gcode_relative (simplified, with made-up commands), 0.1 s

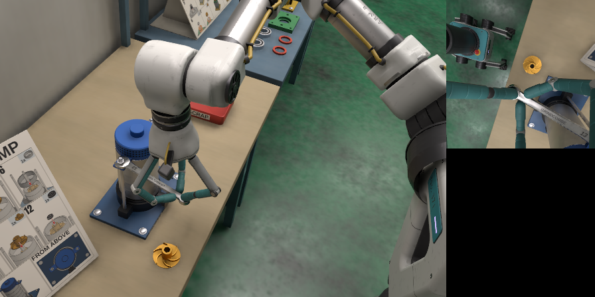R 468 -11 941, -12 3 -99, 96 -27 -13, 11, tips 0 -11 167, 11 6 166, -10 6 166. Base. Camera 328 430 1573, 12 -69 -71, -95 -29 12

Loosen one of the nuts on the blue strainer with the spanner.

G91 G1 X0.9 Y3.4 Z-0.1 A0.0 B0.0 C-1.5 S0.0
